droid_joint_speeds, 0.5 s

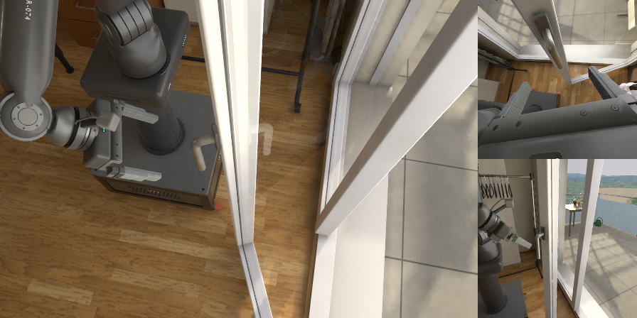R joints 38 8 -47 112 -131 -82 61, 268 -395 1106, 66 24 -72, 32 -95 -2, 110. Camera 504 -658 1742, -10 38 -92, 98 20 -3

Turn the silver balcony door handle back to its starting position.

done
